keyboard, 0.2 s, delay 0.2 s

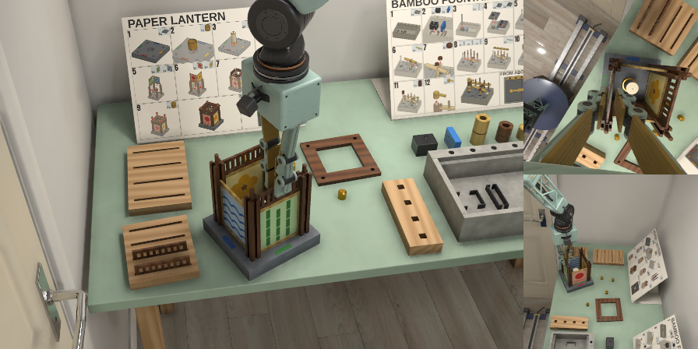R 23 817 915, -1 100 0, -56 -1 83, 17. Base. Camera 1019, -1 66 75, 100 1 0

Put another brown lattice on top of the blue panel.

> a30 r20 s9 e2
